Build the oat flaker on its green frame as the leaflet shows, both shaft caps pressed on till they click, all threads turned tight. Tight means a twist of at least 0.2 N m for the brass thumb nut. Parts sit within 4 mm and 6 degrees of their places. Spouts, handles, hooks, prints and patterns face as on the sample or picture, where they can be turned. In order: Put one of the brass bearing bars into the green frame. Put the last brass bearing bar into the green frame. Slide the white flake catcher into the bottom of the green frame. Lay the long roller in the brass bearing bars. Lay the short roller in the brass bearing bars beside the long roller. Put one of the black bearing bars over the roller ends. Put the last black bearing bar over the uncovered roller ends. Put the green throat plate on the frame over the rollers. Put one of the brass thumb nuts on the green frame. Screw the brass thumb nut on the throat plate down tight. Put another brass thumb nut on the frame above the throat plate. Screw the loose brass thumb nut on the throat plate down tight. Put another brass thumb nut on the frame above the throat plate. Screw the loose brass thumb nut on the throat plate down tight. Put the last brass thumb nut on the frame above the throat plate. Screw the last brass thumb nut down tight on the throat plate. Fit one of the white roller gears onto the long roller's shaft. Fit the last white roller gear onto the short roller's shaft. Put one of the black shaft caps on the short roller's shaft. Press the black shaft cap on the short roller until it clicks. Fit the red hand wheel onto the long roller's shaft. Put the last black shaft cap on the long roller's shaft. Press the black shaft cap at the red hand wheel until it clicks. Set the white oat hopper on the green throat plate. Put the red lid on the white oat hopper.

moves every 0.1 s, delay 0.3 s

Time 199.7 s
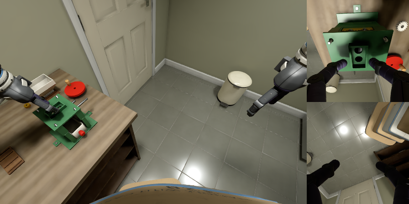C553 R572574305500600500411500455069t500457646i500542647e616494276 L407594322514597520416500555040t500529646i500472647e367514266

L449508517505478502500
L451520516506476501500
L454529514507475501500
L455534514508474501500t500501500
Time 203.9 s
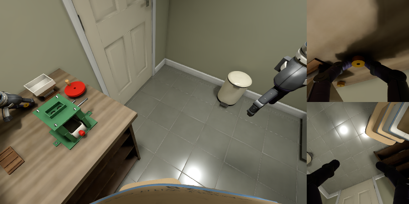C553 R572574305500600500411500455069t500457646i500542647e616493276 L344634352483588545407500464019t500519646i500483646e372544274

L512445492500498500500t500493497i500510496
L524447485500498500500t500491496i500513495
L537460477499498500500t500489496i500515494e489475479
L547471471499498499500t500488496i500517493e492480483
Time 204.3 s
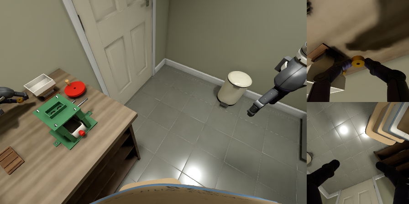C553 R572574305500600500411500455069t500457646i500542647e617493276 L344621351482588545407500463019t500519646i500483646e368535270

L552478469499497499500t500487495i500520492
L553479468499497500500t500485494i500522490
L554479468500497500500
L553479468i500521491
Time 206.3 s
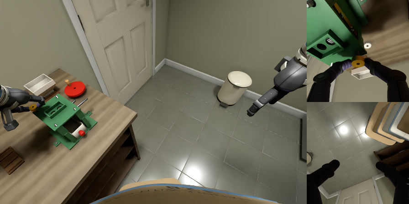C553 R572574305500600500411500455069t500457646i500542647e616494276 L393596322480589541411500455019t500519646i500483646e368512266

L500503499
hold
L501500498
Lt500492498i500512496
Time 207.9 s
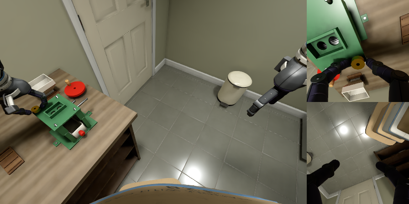C553 R572574305500600500411500455069t500457646i500542647e616493276 L392598322494600507422500437028t500523646i500478646e372512272

L500498499500454500500
L500499499500453501500e502500502
L500499498500454500500e503498502
L500498499500452500500
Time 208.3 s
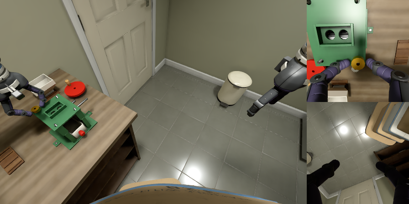C553 R572574305500600500411500455069t500457646i500542647e616493276 L392598322500600499453500411029t500523646i500477646e374512274

L500499498500453500500
L500499499500456501500
L500499499500472501500
L501499499501489500500
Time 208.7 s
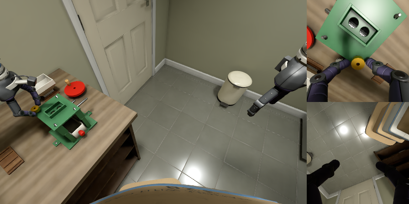C553 R572574305500600500411500455069t500457646i500542647e616493276 L392598322500600499528499404029t500523646i500477646e374512274

hold
hold
L500498498500502500500t500495500i500504500
L500498499500503500500
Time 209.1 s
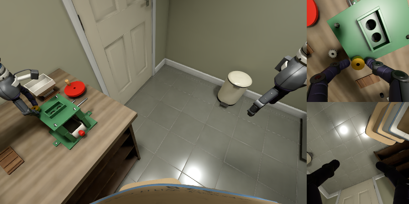C553 R572574305500600500411500455069t500457646i500542647e616493276 L392598322500600500551500414029t500523646i500477646e374513274

L500499499500506500500i500504500e503496502
L500499499500511500500t500497499i500505499
L500499498500523500500t500489495i500516494
L500499498500535500500t500482492i500525489
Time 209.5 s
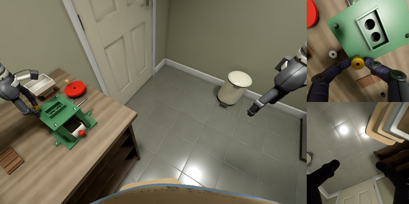C553 R572574305500600500411500455069t500457646i500542647e616493276 L392598322500600500549500413023t500520646i500480646e374513274

L500499498500547500500t500482492i500525488
L500498499500554500500t500482493i500526488e505492502
L500498499500557500500
L500498499500558500500
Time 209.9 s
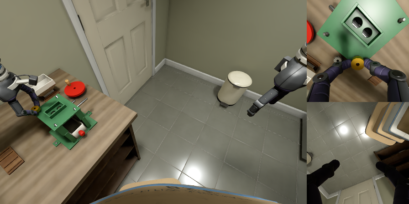C553 R572574305500600500411500455069t500457646i500542647e616493276 L392598322500600500512500401018t500518645i500483646e374512274

L500498499500556500500i500525489
L500498499500557500500t500484493i500523490
L500498499500556500500t500485494i500522491
L500498499500557500500i500521491
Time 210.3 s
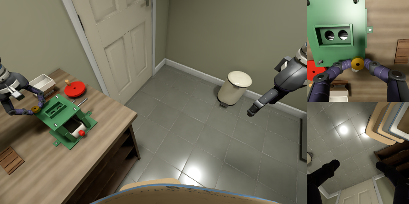C553 R572574305500600500411500455069t500457646i500542647e616493276 L392598322500600500436500423018t500517645i500483646e375509274

L501498499500558500500t500486494e501502502
L501498499500557500500t500487495i500520492
L501499499500557499500
L501498499500558500500i500519492e502500502
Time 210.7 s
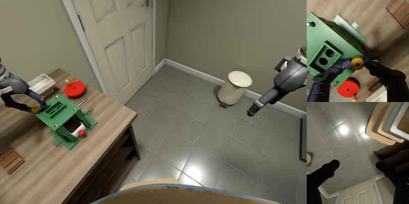C553 R572574305500600500411500455069t500457646i500542647e616493276 L392598322500600500400500493018t500517645i500483646e376507274

L501498499500557500500
L501499499500557500500t500487495i500518493e500502501
L501498499500557500500
L501498499500557500500t500488495e500502501
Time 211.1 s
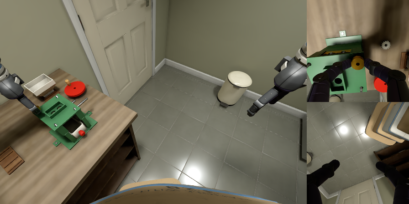C553 R572574305500600500411500455069t500457646i500542647e616493276 L392598322500600500435500576018t500518645i500483646e376508274

L501498498500556500500
L501499498500557499500e500502501
L501499498500557500500
L501498498500558500500e501500501
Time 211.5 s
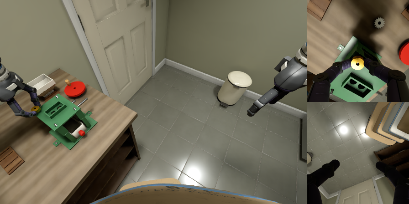C553 R572574305500600500411500455069t500457646i500542647e616493276 L392598322500600500511500599018t500518645i500483646e376508274

L501498498500558500500e501502502
L501499498500557499500
L501499498500557500500e502500502
L501498498500557500500
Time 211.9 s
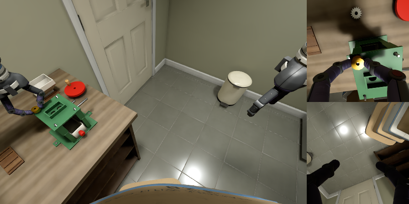C553 R572574305500600500411500455069t500457646i500542647e616493276 L392598322500600500580500560018t500518645i500483646e376508274

L501498498500558500500
L500498498500554500500
L500498498500534500500
hold
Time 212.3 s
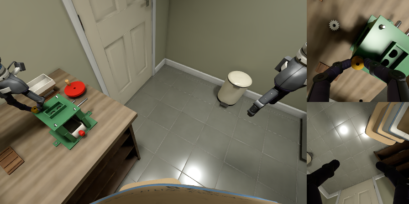C553 R572574304500600500411500455069t500457646i500542647e616493275 L392598322500600500598500481018t500518645i500482646e377507274

hold
hold
L500499498500498500500t500494498i500509497
L500499498500494500500t500499500i500501500
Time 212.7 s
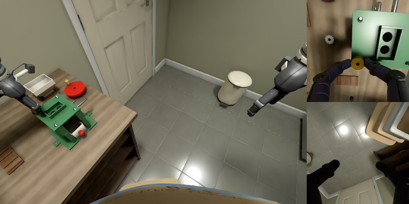C553 R572574304500600500411500455069t500457646i500542647e616493275 L392598322500600500588500453018t500518645i500482646e377506274

L500498498500483500500t500502500i500498500
L500499498500470500500t500504500i500496500
L500499499500457500500
L500499499500447500500
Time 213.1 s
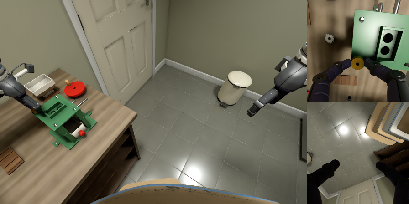C553 R572574305500600500411500455069t500457646i500542647e616493276 L392598322500600500591500459021t500518646i500481646e377506274

L500498499500442500500
L500499499500441500500t500501500
L500499499500441501500i500499500
L500499499500440501500t500501500
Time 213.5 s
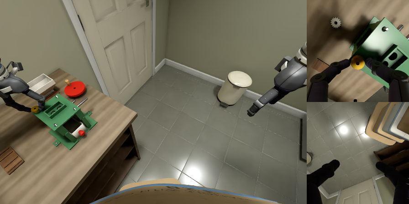C553 R572574305500600500411500455069t500457646i500542647e616493276 L392598322500600499597500523027t500522646i500478646e376508274

L500498499500440500500t500501500e501500501
L500498499501441500500
L501498499500442500500e502499502
L501499498500441500500e503499503
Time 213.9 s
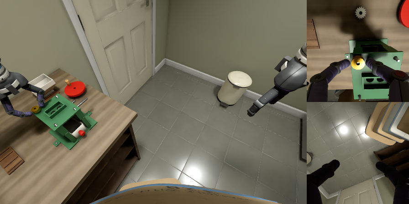C553 R572574305500600500411500455069t500457646i500542647e616493276 L392598322500600499546500589029t500523646i500477646e374512274

L500499499500441500500
L500499498500440500500e502500502
L500499498500441500500
L500498499500441501500e503499503
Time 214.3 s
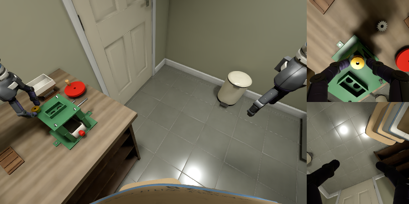C553 R572574305500600500411500455069t500457646i500542647e616493276 L392598322500600500455500589030t500523646i500477646e374512274

L500499498499440500500e503499503
L501498499500441500500
L500499499500441500500e502500502
L500499499500440500500
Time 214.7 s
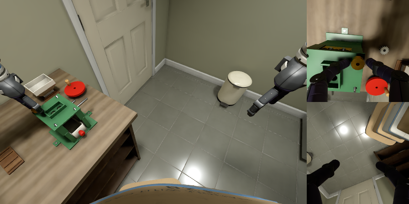C553 R572574305500600500411500455069t500457646i500542647e616493276 L392598322500600500406500535030t500523646i500477646e374512274

L500498499500442500500e501502502
L500499498500440500500e502499502
L500498499500440500500
L501498499500442500500e502500502
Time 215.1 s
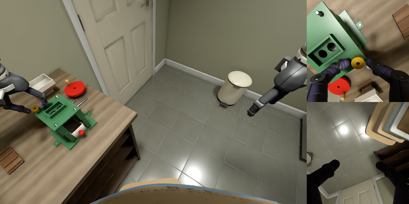C553 R572574305500600500411500455069t500457646i500542647e616493276 L392598322500600499417500444030t500523646i500477646e374512274

L500499498500441500500e502499502
L500499499500440501500
L500499498500441500500
L500499499501446500500e501501501
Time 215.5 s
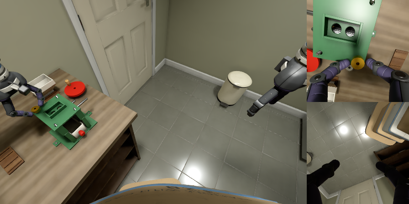C553 R572574305500600500411500455069t500457646i500542647e616493276 L392598322500600499478500402030t500523646i500477646e374512274

L500499498500465500500
L501498498500486500500
L501498499
hold
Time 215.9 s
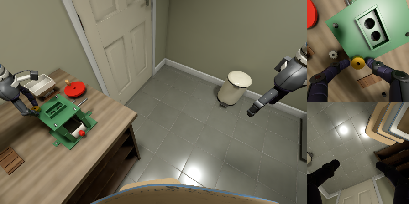C553 R572574305500600500411500455069t500457646i500542647e616493276 L392598322500600500554500416030t500523646i500477646e374513274

Lt500496500i500504500
L500499499500501500500
L500499499500503500500t500496500i500504500
L500499499500506500500t500498499i500504499
L500498499500511500500t500486495i500520492
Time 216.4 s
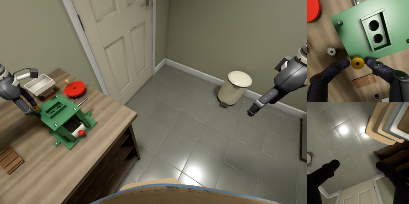C553 R572574305500600500411500455069t500457646i500542647e616493276 L392598322500600500558500419026t500522646i500479646e374512274

L500498499500523500500t500476488i500535481
L501499499501536500500t500473486i500538477e504492501
L501498498501547500500t500473487i500536479
L501498498500553500500t500475488i500534481
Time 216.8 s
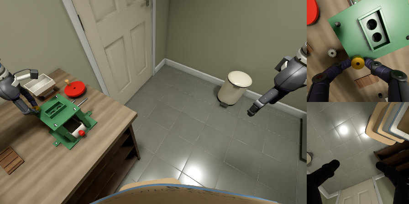C553 R572574305500600500411500455069t500457646i500542647e616493276 L392598322500600499551499414021t500519645i500482646e374512274

L500498499500557500500t500476489i500534482
L500498499500559500500t500477490i500533483
L501498499500558500500t500478490i500532484
L501498499500559500500t500479490i500531484
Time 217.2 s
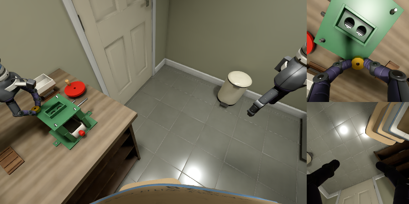C553 R572574305500600500411500455069t500457646i500542647e616493276 L392598322500600500481500402017t500517645i500483645e375509274

L500498499500559500500t500480491i500530485e501502502
L500498499500558500500i500528486
L500498499500558500500t500481492i500527487
L501498499500558500500t500482492e501500501
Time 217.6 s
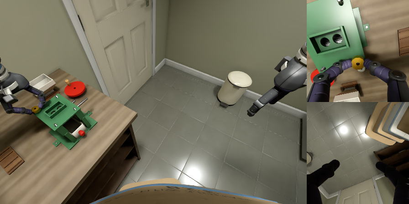C553 R572574305500600500411500455069t500457646i500542647e616493276 L392598322500600500420500440018t500518645i500483645e376507274

L501498499501558500500
L500498499500558500500i500526488e500502501
L500498499500558500500
L500498499500557500500t500483493i500526488e501502502
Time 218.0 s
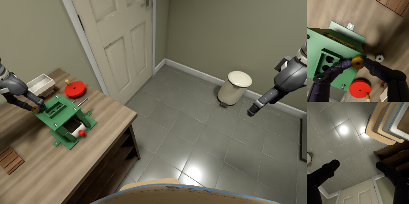C553 R572574305500600500411500455069t500457646i500542647e616493276 L392598322500600500404500529018t500518645i500483645e376508274

L500498499500558500500i500525488
L500499499500559500500i500525489e501501502
L500498499501558500500
L500498499501558500500e501500501
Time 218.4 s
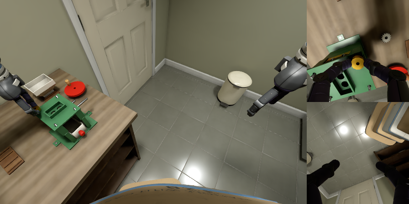C553 R572574305500600500411500455069t500457646i500542647e616493276 L392598322500600500457500590018t500518645i500483646e376508274

L500498499500559500500t500484494i500524489e501502502
L500498499500558500500t500485494i500523490
L500499499500557500500e501502502
L500499499500559500500t500486494i500522491
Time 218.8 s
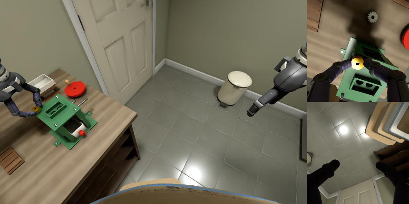C553 R572574305500600500411500455069t500457646i500542647e616493276 L392598322500600500539500592018t500517645i500483646e376508274

L500499499500559500500i500521491e501501501
L500498499500558500500t500487495i500520492
L500498499500559500500
L500499499500554500500
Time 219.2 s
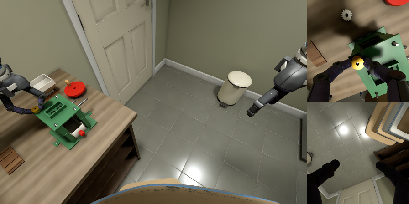C553 R572574305500600500411500455069t500457646i500542647e616494276 L392598322500600500590500543018t500518645i500483646e376508274

L500499499501535500500
L500499499500513500500t500487495i500519492
Lt500488495i500518492
Li500518493
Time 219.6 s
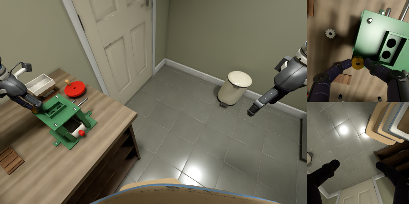C553 R572574305500600500411500455069t500457646i500542647e616493276 L392598322500600500593500463019t500518645i500483646e377506274

Lt500491497i500514495
L500498499501498500500t500497499i500505499
L500498499501493500500t500501500i500499500
L500499499500483500500t500503500i500497500
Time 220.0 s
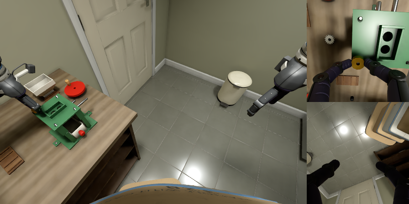C553 R572574305500600500411500455069t500457646i500542647e616493276 L392598322500600500588500452019t500518645i500483646e377506275

L500499499500471499500t500503500i500497500
L500499498500457500500
L500499498500446500500
L500499499500442500500i500499500
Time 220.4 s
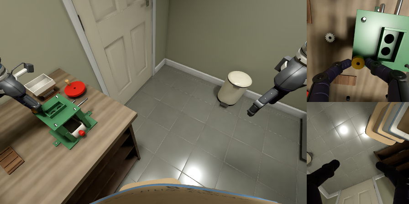C553 R572574305500600500411500455069t500457646i500542647e616493276 L392598322500600500593500463023t500521646i500481646e377506274

L500499499500440500500t500501500i500498500
L500499498500441500500
L501498498500442500500e500504502
L500498498500441500500e502499502
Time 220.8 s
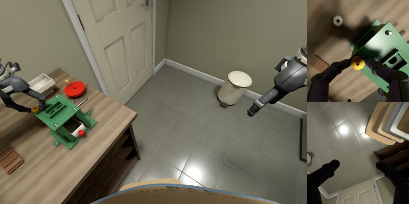C553 R572574305500600500411500455069t500457646i500542647e616493276 L392598322500600500595500533027t500523646i500479646e375510274

L500498499500440501500
L501499499500440500500e503500503
L501499499500442500500
L500498499500441500500e501501502
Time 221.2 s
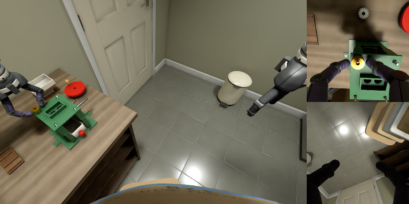C553 R572574305500600500411500455069t500457646i500542647e616493276 L392598322500600500538500593029t500523646i500477646e374512274

L500499498500440500500e502499502
L500499499500441500500
L500499499500440500500e502500502
L500499499500440500500e502499502
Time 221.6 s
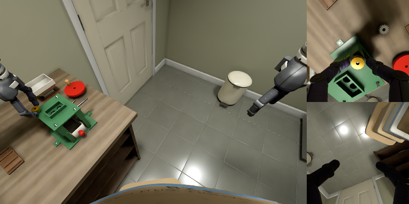C553 R572574305500600500411500455069t500457646i500542647e616493276 L392598322500600500454500589029t500523646i500477646e374512274

L501498499500442500500
L500499498500441500500e502500502
L500499499500440500500
L500498499500441500500e502500502
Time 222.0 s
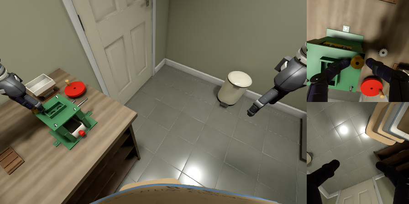C553 R572574305500600500411500455069t500457646i500542647e616493276 L392598322500600500401500514029t500523646i500477646e374512274

L500499498500442500500e502499502
L501499499500440500500
L500499498500441500500e502499502
L500499499500440500500
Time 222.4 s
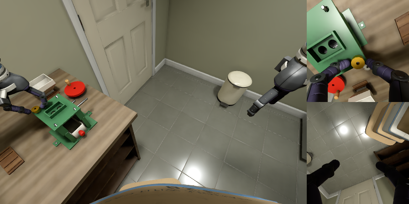C553 R572574305500600500411500455069t500457646i500542647e616493276 L392598322500600500418500443029t500523646i500477646e374512274

L500498499500441500500
L500499498500441500500e500503501
L500499498500444500500e502497501
L501498499500464500500
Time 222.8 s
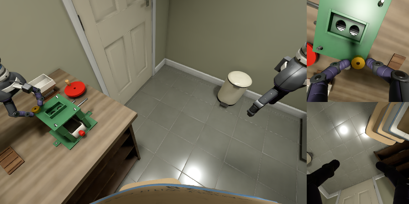C553 R572574305500600500411500455069t500457646i500542647e616494276 L392598322500600500490500401029t500523646i500477646e374512274

hold
L500499499501497500500
hold
hold
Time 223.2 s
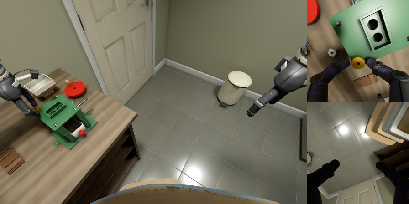C553 R572574305500600500411500455069t500457646i500542647e616494276 L392598322500600499559499419029t500523646i500477646e374512274

L500498498500502500500t500495500i500504500
L500498498500503500500
L500499499500506500500i500504500
L500499499500511500500t500497499i500504499
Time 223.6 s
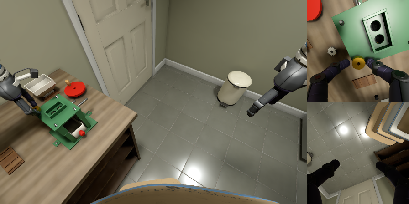C553 R572574305500600500411500455069t500457646i500542647e616494276 L392599322500600500560500420029t500523646i500477646e374512274

L500499499500523500500t500487495i500518493
L500499499500536500500t500478490i500530485
L500499499500547501500t500477489i500531484e505493502
L500498498500554501500t500477490i500530485
